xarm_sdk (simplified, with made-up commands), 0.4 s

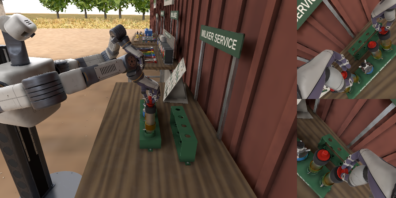R 632 98 256, 2 4 -100, 87 50 4, 8, tips 15 37 124, 24 60 125, 6 60 125, -10 43 56, -22 41 51. L 504 305 337, 0 0 -100, -100 0 0, 25, tips 15 -26 124, 24 -67 125, 7 -67 125, -10 -40 66, -21 -39 60. Base. Camera 797 -680 641, -20 88 -43, 97 22 1
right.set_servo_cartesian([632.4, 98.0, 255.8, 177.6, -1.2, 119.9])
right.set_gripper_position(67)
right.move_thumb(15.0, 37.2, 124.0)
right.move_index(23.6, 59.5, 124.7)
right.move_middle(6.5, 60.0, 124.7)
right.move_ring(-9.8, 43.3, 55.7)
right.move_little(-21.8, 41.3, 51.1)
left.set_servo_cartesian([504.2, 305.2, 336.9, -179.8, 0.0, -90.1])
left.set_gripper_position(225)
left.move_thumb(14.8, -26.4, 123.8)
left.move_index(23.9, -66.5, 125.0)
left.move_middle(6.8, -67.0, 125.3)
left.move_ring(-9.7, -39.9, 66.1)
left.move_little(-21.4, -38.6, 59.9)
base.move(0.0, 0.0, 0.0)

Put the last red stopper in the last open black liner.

right.set_servo_cartesian([635.6, 100.4, 256.8, 184.2, -1.0, 119.8])
right.set_gripper_position(0)
right.move_thumb(15.5, 48.6, 120.1)
right.move_index(22.2, 52.9, 122.4)
right.move_middle(6.3, 54.0, 122.3)
right.move_ring(-9.9, 43.5, 55.5)
right.move_little(-21.1, 40.5, 52.0)
left.set_servo_cartesian([504.5, 305.2, 336.7, -179.8, 0.0, -90.1])
left.set_gripper_position(224)
left.move_thumb(14.9, -26.5, 123.8)
left.move_index(23.9, -66.6, 125.0)
left.move_middle(6.8, -67.0, 125.4)
left.move_ring(-9.7, -40.0, 65.7)
left.move_little(-21.2, -38.6, 60.0)
